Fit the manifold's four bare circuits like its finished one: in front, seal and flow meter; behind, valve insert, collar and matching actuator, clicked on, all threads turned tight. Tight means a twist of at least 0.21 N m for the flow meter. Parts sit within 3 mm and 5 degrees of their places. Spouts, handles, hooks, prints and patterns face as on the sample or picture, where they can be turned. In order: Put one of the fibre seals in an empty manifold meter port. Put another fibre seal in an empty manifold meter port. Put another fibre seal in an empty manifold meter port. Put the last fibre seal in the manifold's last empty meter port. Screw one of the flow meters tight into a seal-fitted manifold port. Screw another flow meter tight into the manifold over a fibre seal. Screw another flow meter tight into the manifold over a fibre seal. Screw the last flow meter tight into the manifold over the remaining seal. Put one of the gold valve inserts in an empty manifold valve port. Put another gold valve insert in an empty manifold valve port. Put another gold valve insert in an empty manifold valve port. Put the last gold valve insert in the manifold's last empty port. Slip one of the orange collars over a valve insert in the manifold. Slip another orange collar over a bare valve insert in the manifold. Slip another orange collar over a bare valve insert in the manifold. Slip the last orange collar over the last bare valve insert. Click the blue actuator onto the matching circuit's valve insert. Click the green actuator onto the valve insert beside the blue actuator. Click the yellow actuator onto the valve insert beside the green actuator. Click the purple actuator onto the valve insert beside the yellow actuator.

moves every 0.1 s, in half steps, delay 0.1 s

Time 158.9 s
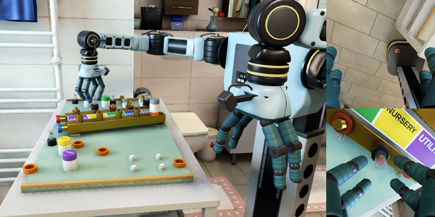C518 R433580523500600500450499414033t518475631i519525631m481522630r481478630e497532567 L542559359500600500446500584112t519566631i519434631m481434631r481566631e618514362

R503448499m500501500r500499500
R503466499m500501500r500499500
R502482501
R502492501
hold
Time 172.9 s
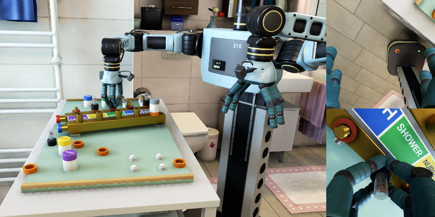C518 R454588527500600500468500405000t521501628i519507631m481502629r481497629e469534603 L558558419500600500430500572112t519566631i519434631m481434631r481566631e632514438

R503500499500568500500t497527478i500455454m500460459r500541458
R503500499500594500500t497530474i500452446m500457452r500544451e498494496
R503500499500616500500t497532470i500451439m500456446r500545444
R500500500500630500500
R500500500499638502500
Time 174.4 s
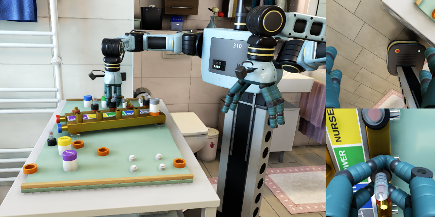C518 R454589527500600500477500597000t521502627i519508632m481502628r481495630e469534602 L559559419500600500430500572112t519566631i519434631m481434631r481566631e632514438

R499500502500640500500
R499500502499640502500m500458448
R499500502499640502500m500459449r500547441
R499500502500638500500
R499500502500638500500e498494499
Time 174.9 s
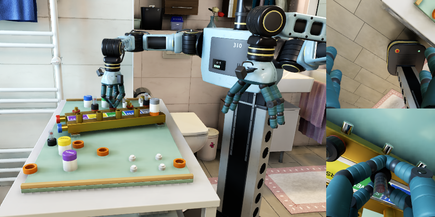C518 R454589527499600500570500571000t521502627i519508632m481500627r481495631e469534603 L559559419500600500430500572112t519566631i519434631m481434631r481566631e632513438

R499500502500640500500i500450438
R501500503500640500500
R501500503498640499500t497531471
R501500503498638499500m500459450r500548439
R501500503500638500500
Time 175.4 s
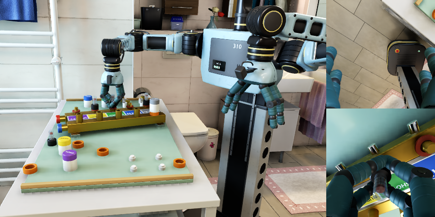C518 R454589527500600500598500479000t521502627i519508632m481500627r481494632e469534602 L558559419500600500430500572112t519566631i519434631m481434631r481566631e632514438

R501500503500638500500
R501500503500640500500
R501500503500628500500
R502498501500610500500
R502498501500578500500e499496497
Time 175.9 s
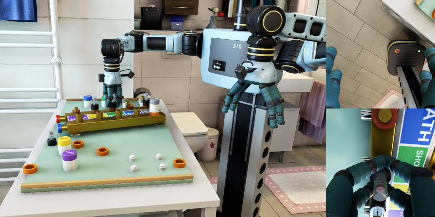C518 R454589527500600500538500408000t521502627i519508632m481500627r481493632e469535602 L558559419500600500430500572112t519566631i519434631m481434631r481566631e632514438

R502498501499544502500
hold
hold
R502498501500502500500
hold
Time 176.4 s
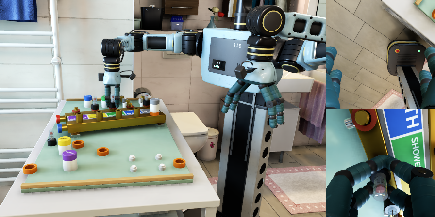C518 R454589527500600500512500401000t521502627i519508632m481500627r481493632e469534602 L558559419500600500430500572112t519566631i519434631m481434631r481566631e632514438

hold
hold
hold
hold
R504498500
hold
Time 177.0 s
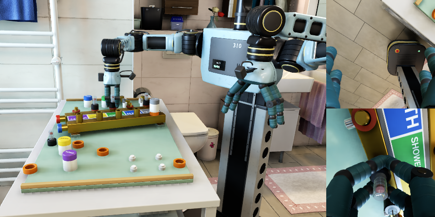C518 R454589527500600500512500401000t521502627i519508632m481500627r481493632e469534602 L558559419500600500430500572112t519566631i519434631m481434631r481566631e633514438

hold
hold
hold
Rt498529475i500451444m500460455r500548444
R503498499500494500500t498515489i500463470m500474479r500535470
R503496499500476500500t498494501i500492493m500501499r500507493
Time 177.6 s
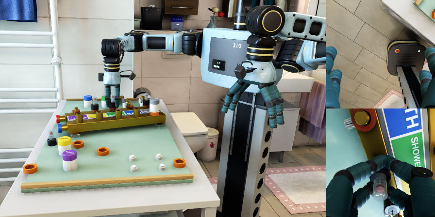C518 R454589527500600500512500401000t521502627i519508632m481500627r481493632e469534602 L558558419500600500430500572112t519566631i519434631m481434631r481566631e633514438

R504496500500452500500t498484504i500507499m500515504r500492499
R503496502500416500500t498485504
R503498502500386500500m500515504r500491501
R501500503500368500500t499494501r500494501
R501500503500360500500t500498500m500503501r500498500
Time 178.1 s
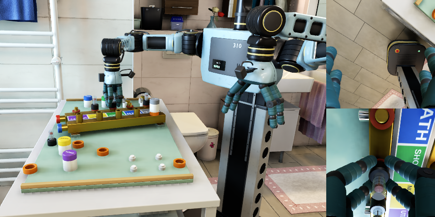C518 R454588527500600500551500414011t519487631i519514631m481513630r481487631e469534602 L559558419500600500430500572112t519566631i519434631m481434631r481566631e633514438

R501500503500358500500e498492499
R502498501500356500500m500499500
R502498501500356500500
R502498501500356500500
R502498501500358500500
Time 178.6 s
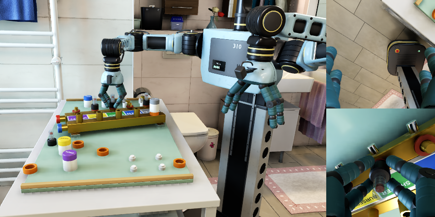C518 R454589527500600500600500499014t519485631i519515631m481515631r481485631e469534602 L558559419500600500430500572112t519566631i519434631m481434631r481566631e632514438

R502498501500358500500
R502498501500356500500
R502500501500356500500
R501500503500356500500
R501498503500356500500e499492502
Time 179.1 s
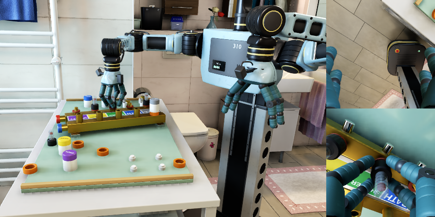C518 R454588527500600501552500585014t519485631i519515631m481515631r481485631e468534602 L558559419500600500430500572112t519566631i519434631m481434631r481566631e632514438

R501498503500356500500
R502498501500358500500
R502498501498358499500
R502500501498358499500
R502500501500356500500
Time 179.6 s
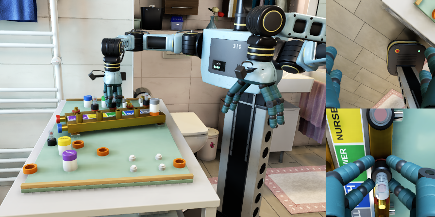C518 R454588527500600501453499588014t519485631i519515631m481515631r481485631e468534602 L558559419500600500430500572112t519566631i519434631m481434631r481566631e632514438

R502498501500356500500
R502498501500356500500
R501498503500356500500e499498497
R501500503500356500500
R501500503500356500500
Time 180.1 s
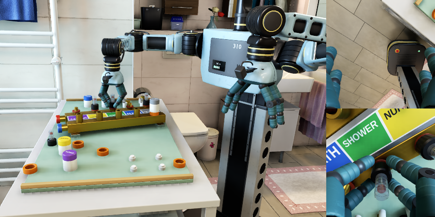C518 R454588527500600500400500504014t519485631i519515631m481515631r481485631e469534602 L558558419500600500430500572112t519566631i519434631m481434631r481566631e632514438

R502500501500358500500
R502498501500360500500
R502498501500372500500e498494499
R502498501500392500500
R502498501500430500500
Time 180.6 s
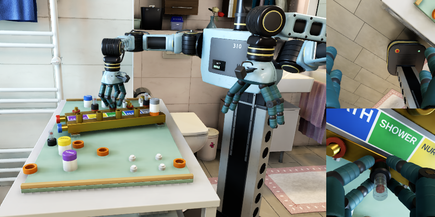C518 R454588527500600500443500418014t519485631i519515631m481515631r481485631e469534602 L558559419500600500430500572112t519566631i519434631m481434631r481566631e632514438

R502498501500464500500
hold
hold
hold
hold
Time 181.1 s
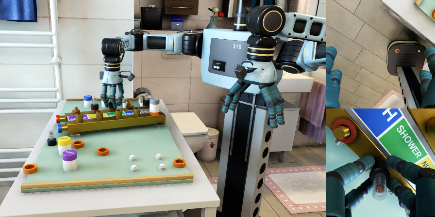C518 R454588527500600500471500404014t519485631i519515631m481515631r481485631e469533602 L558559419500600500430500572112t519566631i519434631m481434631r481566631e632514438

R501500503t500504500i500495500m500495500r500504500
hold
Ri500495500m500495500
R501500503500504500500t500504500i500495500m500495500r500504500
R501500503500522500500t500504500i500495500m500497500r500504500
R501500503500548500500i500495500m500501500r500504500
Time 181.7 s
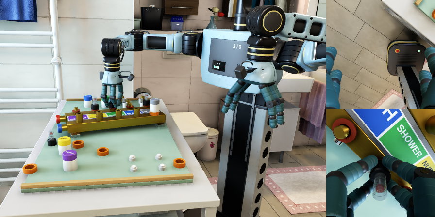C518 R454589527500600500470500405003t519490631i519509631m481510631r481489631e469533603 L558559419500600500430500572112t519566631i519434631m481434631r481566631e632514438

R502498501500584500500t500504500i500498500m500501500r500504500
R502498501500614500500t500504500i500500499r500499500
R502498501500632500500t499500500i500498499m500497499r500501500
R502500501500640500500t500516491i500473484m500473485r500524486
R502500501500642500500t500530478i500456461m500455462r500542463
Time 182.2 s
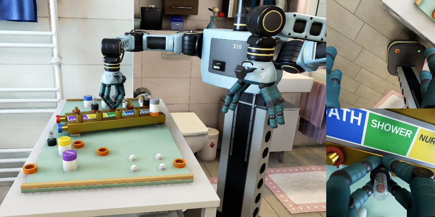C518 R454589527500600500416500446000t519493631i519507631m481510631r481493631e469534602 L558558419500600500430500572112t519566631i519434631m481434631r481566631e632514438

R502498501499644502500t500538466i500452440m500452443r500547443e499498497
R502496501499644502500t499535468i500455443m500455446r500543447
R503496502500644500500t498533470
R503498499500644500500t497531473
R503498499500644500500i500454442
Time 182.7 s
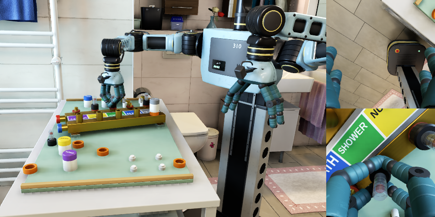C518 R454589527500600500411500545000t521499626i519503630m481504629r481498629e469534603 L558558419500600500430500572112t519566631i519434631m481434631r481566631e632514438

R502498501500644500500i500454441m500455445e498494496
R502498501500644500500
R502498501500644500500
R502498501500644500500
R502498501500644500500
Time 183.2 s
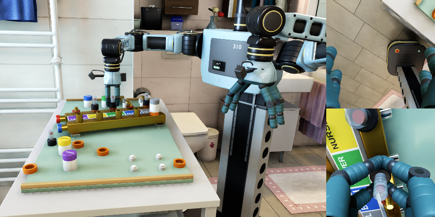C518 R454589527500600500493500600000t520499627i519504631m481504629r481499628e469534603 L558559419500600500430500572112t519566631i519434631m481434631r481566631e632514438

R502498501500644500500
R502498501500644500500
R502498501500644500500i500453440
R502498501500644500500e499498497
R502498501500644500500r500541449
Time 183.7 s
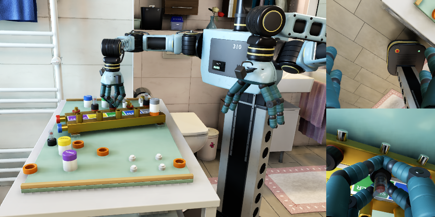C518 R454589527500600500582500557000t520499627i519504631m481505630r481500627e469535602 L558559419500600500430500572112t519566631i519434631m481434631r481566631e632514438

R502498501500644500500i500453439r500541450
R502498501500644500500m500454443
R502498501500644500500
R502498501499644502500e499494502
R502498501499644502500
